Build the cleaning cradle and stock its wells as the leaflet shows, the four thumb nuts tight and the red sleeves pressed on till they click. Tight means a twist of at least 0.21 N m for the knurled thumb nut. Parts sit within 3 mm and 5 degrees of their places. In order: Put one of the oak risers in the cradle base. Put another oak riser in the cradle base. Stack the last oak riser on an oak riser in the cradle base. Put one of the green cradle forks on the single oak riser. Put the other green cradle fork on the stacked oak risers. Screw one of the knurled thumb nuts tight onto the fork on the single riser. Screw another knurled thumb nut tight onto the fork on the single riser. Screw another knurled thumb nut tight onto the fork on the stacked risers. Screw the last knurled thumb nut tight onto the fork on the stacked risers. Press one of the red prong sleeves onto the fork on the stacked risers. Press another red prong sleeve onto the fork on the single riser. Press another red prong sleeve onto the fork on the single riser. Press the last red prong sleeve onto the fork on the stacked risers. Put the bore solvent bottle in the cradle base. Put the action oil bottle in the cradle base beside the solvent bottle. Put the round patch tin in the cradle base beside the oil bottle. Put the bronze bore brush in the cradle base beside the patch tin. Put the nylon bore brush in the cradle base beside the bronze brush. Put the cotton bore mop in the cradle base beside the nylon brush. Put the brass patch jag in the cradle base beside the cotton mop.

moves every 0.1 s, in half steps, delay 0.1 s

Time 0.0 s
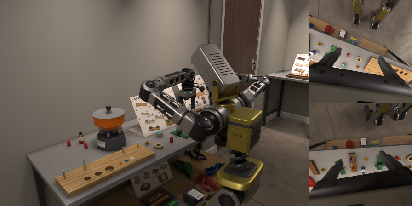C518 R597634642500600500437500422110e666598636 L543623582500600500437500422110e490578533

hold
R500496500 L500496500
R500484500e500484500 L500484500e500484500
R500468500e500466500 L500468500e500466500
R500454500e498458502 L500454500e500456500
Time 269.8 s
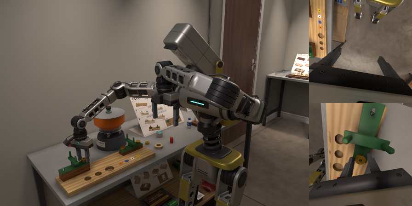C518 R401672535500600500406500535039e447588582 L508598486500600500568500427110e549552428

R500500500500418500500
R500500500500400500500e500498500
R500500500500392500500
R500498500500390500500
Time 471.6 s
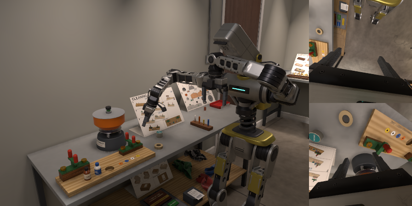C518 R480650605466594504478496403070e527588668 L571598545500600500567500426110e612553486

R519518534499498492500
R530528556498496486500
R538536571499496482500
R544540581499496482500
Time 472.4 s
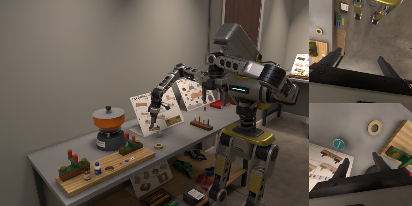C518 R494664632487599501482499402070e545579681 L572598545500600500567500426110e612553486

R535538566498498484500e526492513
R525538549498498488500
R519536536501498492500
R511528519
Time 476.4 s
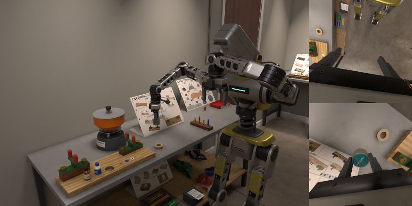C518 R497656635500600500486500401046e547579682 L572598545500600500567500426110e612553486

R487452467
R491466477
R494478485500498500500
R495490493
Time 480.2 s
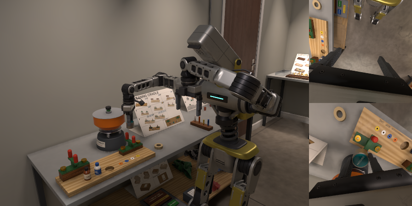C518 R458646596500600500487500401046e507591649 L535598513500600500567500425110e575554454

Re499522496
hold
Re500512498
hold
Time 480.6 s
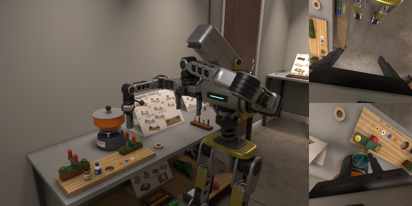C518 R458646596500600500487500401046e507595648 L535598513500600500567500425110e575553454

hold
hold
R500500498
R494502483
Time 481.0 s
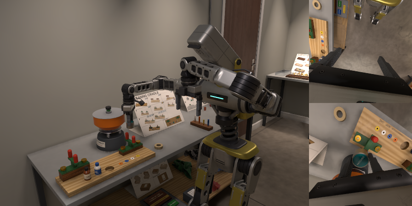C518 R458646596500600500487500401046e507596648 L535598513500600500567500425110e575554454

R485502464500498500500
R473504439
R467506420500496500500
R463508410
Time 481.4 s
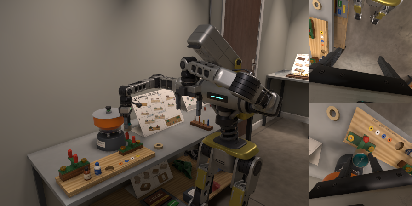C518 R453647583500600501489501401046e496589640 L535598513500600500567500425110e575553454

R461510407498496500500
R460512405498496502500
R460518405498496502500
R461526407e448474406
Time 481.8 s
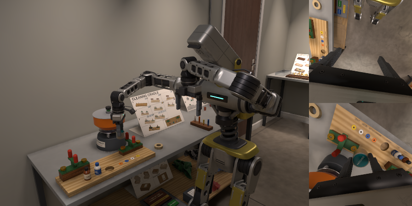C518 R445649565500600501491501400046e485583628 L535598513500600500567500425110e575553454

R461532411498496500500
R464540416
R467552422500496502500
R473560437
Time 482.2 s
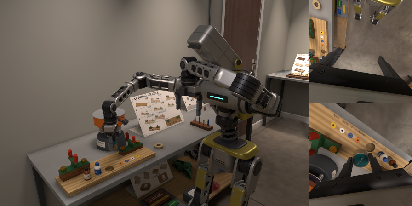C518 R438658546500600500493500400046e476580607 L535598513500600500567500425110e575554454

R482564456
R488558473
R492548487
R495536495
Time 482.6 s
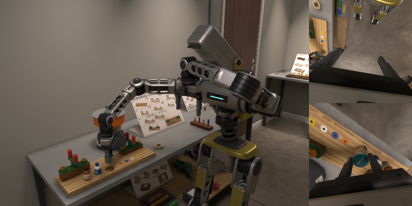C518 R434671537499600501494500400046e472586592 L535598513500600500567500425110e575554454

R498524498
R500510500
hold
hold
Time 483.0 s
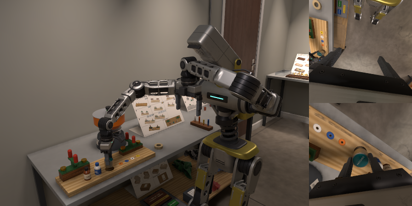C518 R434675537499600500494500400046e472589590 L535598513500600500567500425110e575554454

R500500500
R500502500e499494496 Le498492498
R500512500
R502522500498500502500
R502526502
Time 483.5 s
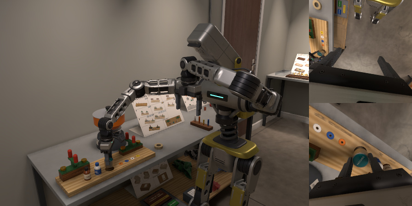C518 R434677537499600500494500400046e472590589 L535598513500600500567500425110e575553454

R500520502
R498514500
R500510500
hold
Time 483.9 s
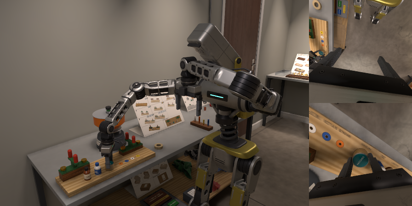C518 R434681537498600500494500400046e472592588 L535598513500600500567500425110e575553454

hold
hold
R500508498
R500518500
R500518500
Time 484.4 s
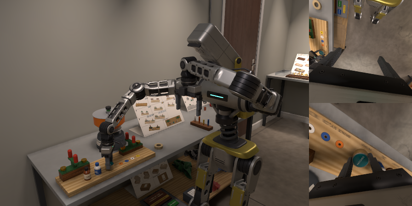C518 R434682537498600500494500400046e472592588 L535598513500600500567500425110e575553454

R500512500
hold
hold
hold
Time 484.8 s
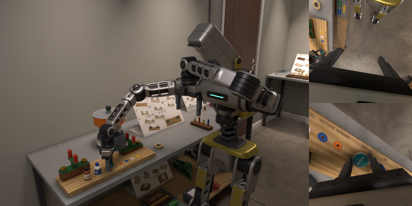C518 R434684537498600500494500400046e473594587 L535598513500600500567500425110e575553454

R500502500500500500514
hold
hold
hold
R500490500
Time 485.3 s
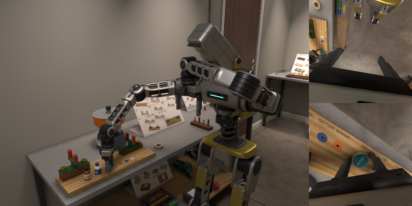C518 R434685537498600500494500400060e473594587 L535598513500600500567500425110e575553454

R500470500
R503446508
R513424522500504500500e500452546
R524416541500510500473
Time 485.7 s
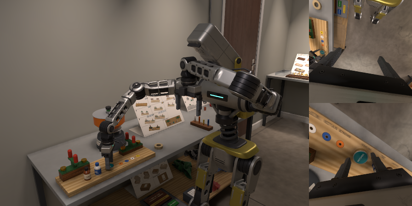C518 R434678537498600500495499400060e472590590 L535598513500600500567500425110e575553454

R534420556500514498500
R537430563500514498500
R535440564502514498500
R532450556502512498500
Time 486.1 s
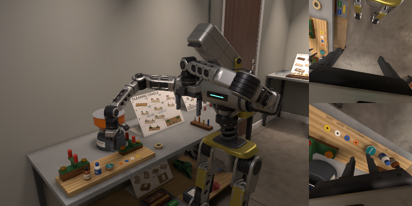C518 R440661549498600499486499401033e476581608 L535598513500600500567500425110e575553454

R526460545500510498500
R521472533500508498500
R514482524502506498500
R508490513
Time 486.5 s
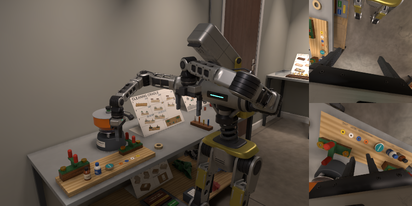C518 R446652559499600499478499402033e481581621 L535598513500600500567500425110e575553454

hold
R500498500
hold
hold
B498500500
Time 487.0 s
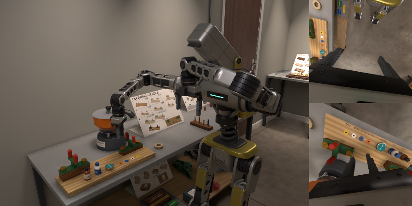C518 R447650560499600500477500403033e482581622 L535598513500600500567500425110e575553454

B493500500
B486500500
B479500500
B473500501
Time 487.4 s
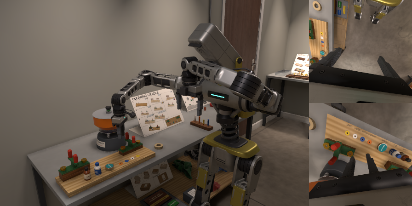C518 R450651563500600500477500403033e486581626 L538598516500600500567500425110e579553457

B466500501
B460500501
B454500501
B449500501
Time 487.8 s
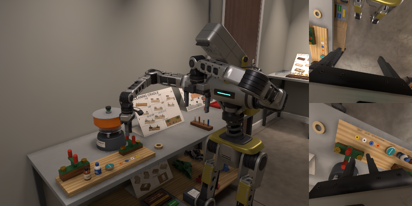C518 R460651571500600500477500403033e495581633 L548598524500600500567500426110e588553465

B444500501
B440500501
B436500501
B433500501
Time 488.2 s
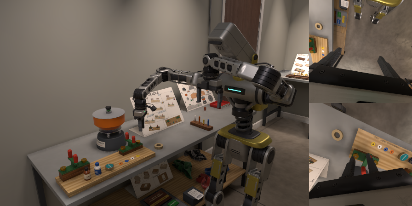C518 R478650587499600500477500403033e512581649 L566598541500600500567500426110e606553481

B431500501
B430500501
B429500501
B429500501
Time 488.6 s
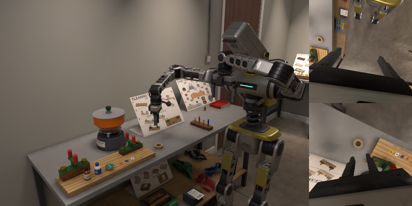C518 R501650607499600500478500403033e535581669 L589598561500600500567500426110e629553501

B429500501
B430500501
B432500501
B435500501
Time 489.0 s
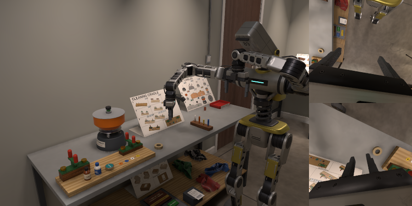C518 R524650628499600500478500402033e558581690 L612598581500600500567500426110e653553522

B438500501
B442500501
B446500501
B451500501
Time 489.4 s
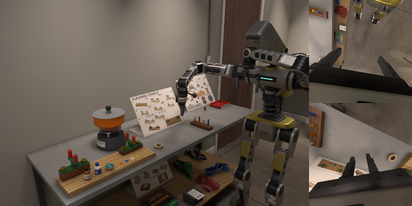C518 R544650646499600500478500402033e578581708 L633598600500600500568500426110e673553541

B457500501
B463500501
B469500500
B476500500
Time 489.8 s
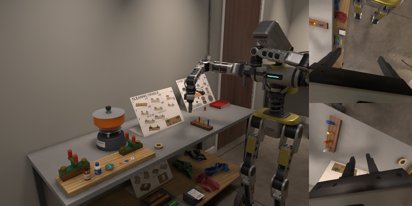C518 R558650658499600500478500402033e592581721 L647598613500600500568500427110e688553554

B482500500
B489500500
hold
hold
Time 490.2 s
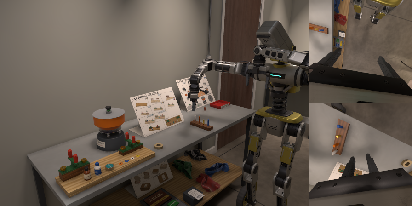C518 R565650664499600500478500402033e598581727 L654598619500600500568500427110e694553560

R500502502
R510508517500504500500
R521516535500508500500
R534528556500514500500
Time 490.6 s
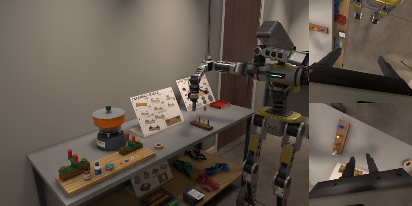C518 R565651665499600500477500403033e599581728 L653598618500600500568500427110e694553559

R542536571500516500500
R547538574500516498500
R542538569500516498500
R532538554502514500500
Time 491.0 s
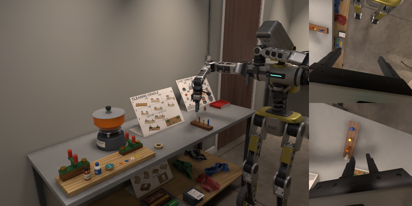C518 R574658680500600500467500406033e608586741 L653598619500600500568500427110e694553559

R523538537502510500500
R513530520
R505522509
R503512504
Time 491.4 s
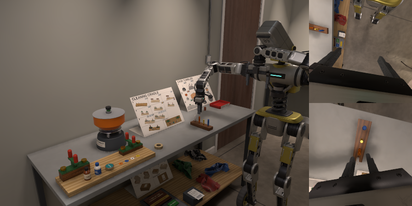C518 R579666688500600500460500409033e615589747 L653598619500600500568500427110e694553559

R500504500
hold
hold
R500518502
R500538502498500500500
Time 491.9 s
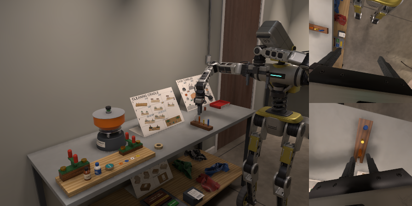C518 R579667689500600500460500409033e614589747 L653598618500600500568500427110e694553560

R500544502
R500538500
R502528500
R500520500
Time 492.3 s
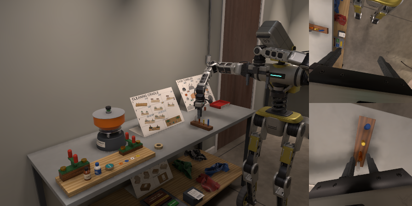C518 R579677689500600500460500408033e612588744 L653598619500600500568500427110e694553560

hold
R500502500
hold
R500500500500500500467
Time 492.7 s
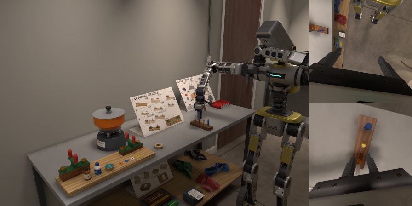C518 R579679689500600500460500409033e611588744 L653598619500600500568500427110e694553560

hold
hold
hold
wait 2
R500480500
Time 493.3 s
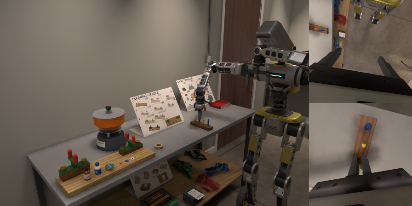C518 R579679689500600500460500409011e611588744 L653598619500600500568500427110e694553560

R500460498
R497442492500498500500
R491434481500496500500
R482438456500488500500
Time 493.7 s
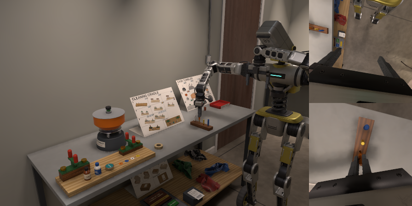C518 R579671688500600499460499408011e613588746 L653598619500600500568500427110e694553560

R470448431500478498500
R464462416502474498500
R461472411500472500500
R464480414500474502500
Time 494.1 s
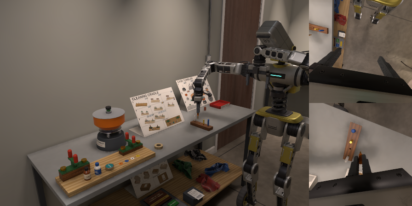C518 R573659675501600500473500404011e605586737 L653598619500600500568500427110e694553560

R469484426500478502500
R475486439498482500500
R479488452498486500500
R485492468500490500500e485488464
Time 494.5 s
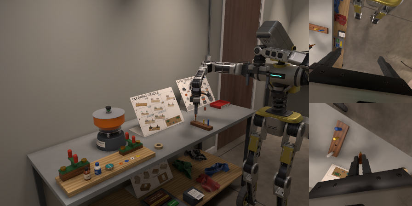C518 R567655658500600500490500400011e596583722 L653598618500600500568500427110e694553560

R491494479500492500500
R494496489
hold
hold
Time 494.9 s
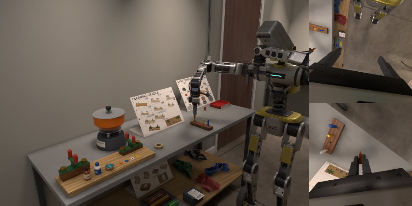C518 R564654653500600500496500400011e594582717 L653598618500600500568500427110e694553560

hold
hold
hold
R500502502
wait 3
B501500500
B506500500
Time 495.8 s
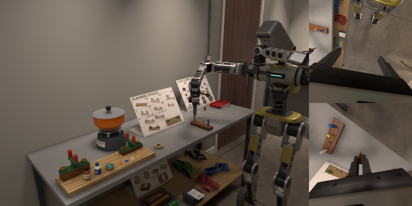C518 R564654653500600500496500400011e594582717 L653598618500600500568500427110e694553559

B513500500
R500500498 B521500500
B528500499
B534500499
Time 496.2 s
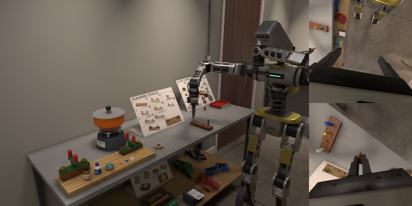C518 R561654650500600500496500400011e590582714 L650598615500600500568500427110e690553556

B540500499
B546500500
B551500500
B556500499
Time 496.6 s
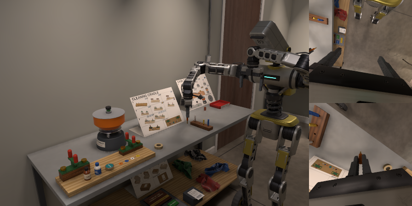C518 R548654639500600500496500400011e578582703 L637598604500600500568500426110e677553544

B560500499
B564500499
B566500499
B569500499
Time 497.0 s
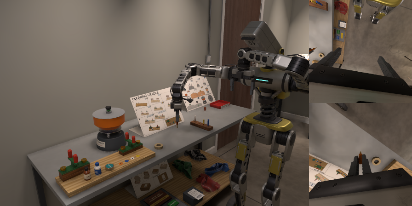C518 R529654621500600500496500400011e558582685 L617598586500600500568500426110e658553527

B570500499
B571500499
B571500499
B571500499
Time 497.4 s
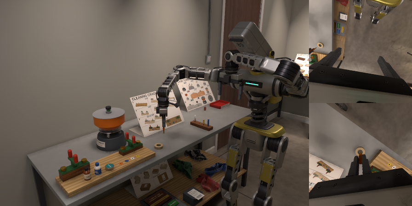C518 R506654601500600500495500400011e536582665 L594598565500600500567500426110e635553506

B570500499
B568500499
B565499499
B562499499
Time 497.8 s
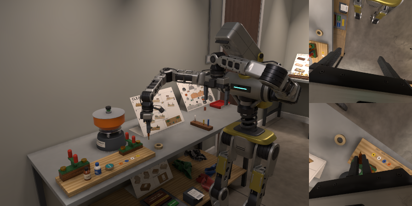C518 R483654581500600500495500400011e513582644 L571598545500600500567500426110e612553486

B558500499
B553500499
B548500499
B542500499
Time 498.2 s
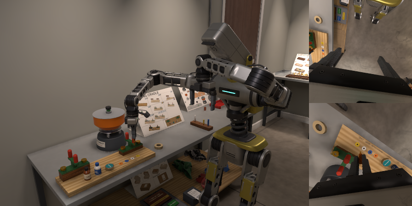C518 R462654562500600500495500400011e490582624 L550598526500600500567500426110e588553465

B537500499
B531500500
B524500500
B516500500
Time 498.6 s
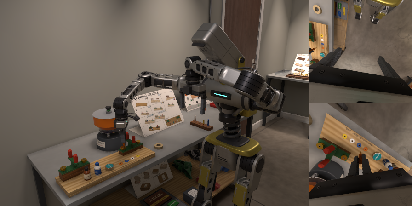C518 R451654553500600500495500400011e482582617 L539598517500600500567500425110e579553457

B510500500
hold
hold
hold
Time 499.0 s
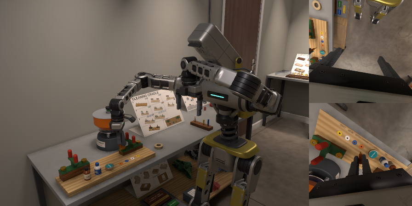C518 R448654550500600500495500400011e478582613 L536598514500600500567500425110e576553454

hold
hold
R497522496
R495542495
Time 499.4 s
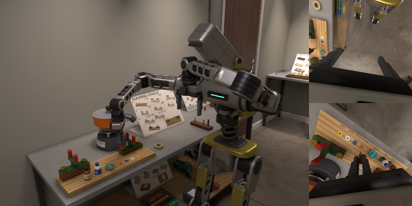C518 R448654550500600500495500400011e478582614 L536598514500600500567500425110e576553454

R495554495
R495554497
R498542498
R500526500
